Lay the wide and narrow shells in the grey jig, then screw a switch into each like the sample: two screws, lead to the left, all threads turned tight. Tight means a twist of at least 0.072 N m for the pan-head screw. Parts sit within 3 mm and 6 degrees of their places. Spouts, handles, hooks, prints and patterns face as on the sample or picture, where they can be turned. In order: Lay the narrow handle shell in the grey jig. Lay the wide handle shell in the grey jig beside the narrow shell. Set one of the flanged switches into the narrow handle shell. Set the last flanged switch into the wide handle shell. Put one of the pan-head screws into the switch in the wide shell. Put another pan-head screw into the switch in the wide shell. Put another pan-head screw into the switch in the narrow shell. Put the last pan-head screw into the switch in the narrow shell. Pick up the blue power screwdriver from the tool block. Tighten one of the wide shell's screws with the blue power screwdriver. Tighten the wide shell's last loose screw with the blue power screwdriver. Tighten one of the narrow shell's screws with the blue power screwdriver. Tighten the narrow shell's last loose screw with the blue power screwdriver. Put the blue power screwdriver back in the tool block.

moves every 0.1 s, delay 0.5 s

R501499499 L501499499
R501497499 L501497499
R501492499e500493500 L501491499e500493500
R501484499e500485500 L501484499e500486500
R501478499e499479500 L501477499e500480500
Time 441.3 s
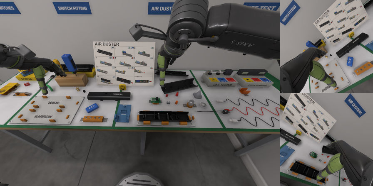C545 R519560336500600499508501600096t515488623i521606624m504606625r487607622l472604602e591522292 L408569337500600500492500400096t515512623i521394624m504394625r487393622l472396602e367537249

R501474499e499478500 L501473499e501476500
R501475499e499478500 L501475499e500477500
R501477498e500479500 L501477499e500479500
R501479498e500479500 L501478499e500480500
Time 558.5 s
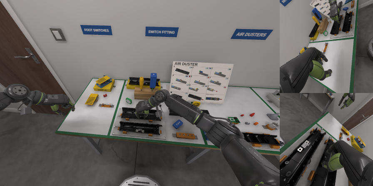C545 R501649344499600500400499509010t515530624i515565626m507545563r490543556l478541551e578597291 L397622338500600500418500442018t515476624i515430625m506457574r490460566l478461560e366560253

Rm500500502r500500502l501500502
Rm500500502r500500502
Rr500500502l501500502
R501498499r500500502
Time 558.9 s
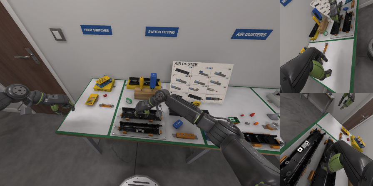C545 R501649344498600500400498509018t515524624i515569625m507544567r490541560l479539554e578597291 L397622338500600500418500442018t515476624i515430625m506457574r490460566l478461560e366560253

R501494499m500501501r500500502l500500502
R501488499
R500483499r500499501
R500480498
R501479499
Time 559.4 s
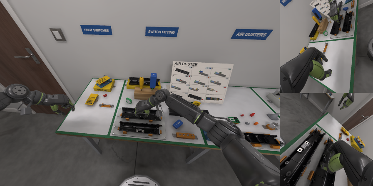C545 R501648344498600500400498509018t515524624i515570625m506543574r490541564l479539558e578597291 L396622338500600500418500442018t515476624i515430625m506457574r490460566l478461560e366560253

R501480499
R501487499
Re501495502
hold
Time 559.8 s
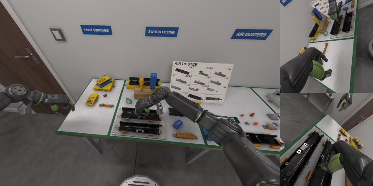C545 R501643344498600500400498509018t515524624i515570625m506544574r490540566l479539560e579595292 L396622338500600500418500442018t515476624i515430625m506457574r490460566l478461560e366560253

hold
hold
hold
hold
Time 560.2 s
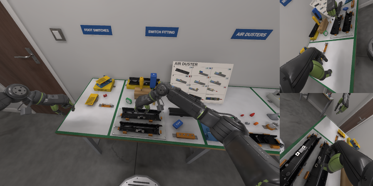C545 R501637344498600500400498509018t515524624i515570625m506544574r490540566l479539560e580593293 L396622338500600500418500442018t515476624i515430625m506457574r490460566l478461560e366560253

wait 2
R511500494501506499500t500505500i500495500
R521500490503513498500
R527500487504516497500t500504500i500495500
R529500487504517497500t500504500i500495500
R529500486503517497500t500504500
R529500487503518497500t500501500
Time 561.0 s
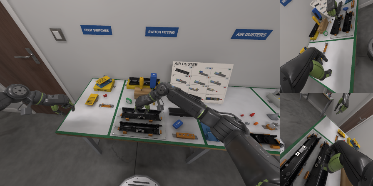C545 R501637344498600500400498509018t515524624i515570625m506544574r490540566l479539560e580592293 L397622338500600500418500442018t515476624i515430625m506457574r490460566l478461560e366560253

R529501487503518497500t500506498i501493498m500500498r500500499l500500499
R529501487504517497500t500502499i500497499m500500499r500501500
R529500487504517497500t501506498i501494498m500500498r500500499
R529500487503518497500t501509498i502491497m500500497r500500497l501501497
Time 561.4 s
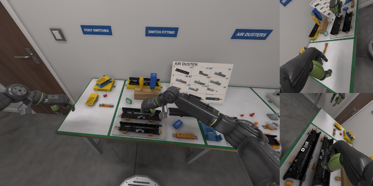C545 R511637340503600505405502531010t515529624i515564626m506544574r490540566l479539560e593593286 L396622338500600500418500442018t515476624i515430625m506457574r490460566l478461560e366560253

R529501487503518496500t501510498i502490497m500500497r500500497
R529501487503518496500m500500497r500500497
R529500487503517497500t499492502i498510503m500500502r500500502l500500502
R529500487504517497500t499492502m500499504r500500502l500499503
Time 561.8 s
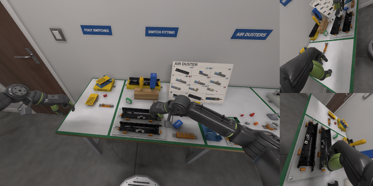C545 R524638334510599509416503555002t515534623i516558624m506544573r490540565l478539559e603594276 L396622338500600500418500442018t515476624i515430625m506457574r490460566l478461560e366561254

R529501487504518497500r500500502
R529501487503518496500m500500502r500500502
R529501488503517496500
R529501488504517497500e508496487
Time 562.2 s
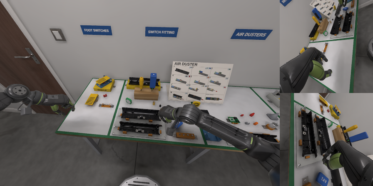C545 R537638329517598510435504576000t516540622i517552623m506544570r490540562l479540556e610594267 L396622338500600500418500442018t515476624i515430625m506457574r490460566l478461560e366561254

R529501488504518497500
R529501487503518496500
R529500487503517496500 L501498499
R529501488504517497500
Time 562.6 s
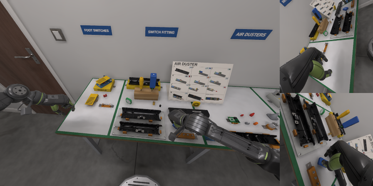C545 R549639324524596510457502590004t515533624i516561625m506543574r490540565l479539559e615594259 L396622338500600500418500442018t515476624i515430625m506457574r490460566l478461560e366561254

R527506489503516497500
R524511490502514497500
R515515493502509498500
R505516497
